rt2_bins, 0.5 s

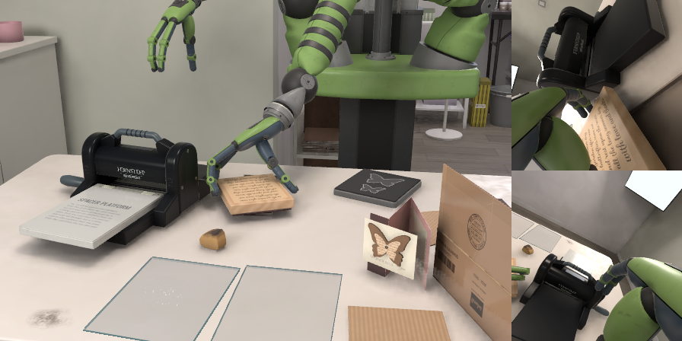R 539 -462 983, 17 -5 -98, 94 -29 17, 118, tips 16 -27 141, 23 110 144, 6 110 144. L 735 -250 769, 56 15 -82, -37 93 -7, 118, tips 15 40 134, 23 -121 137, 6 -122 137. Camera 1874 -43 1225, -93 -17 -33, -17 98 -1

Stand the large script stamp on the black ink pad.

0 128 128 128 128 128 128 0 128 128 128 128 128 128 128 128 128 125 130 170 127 129 128 0 127 128 128 128 128 128 128 128 128
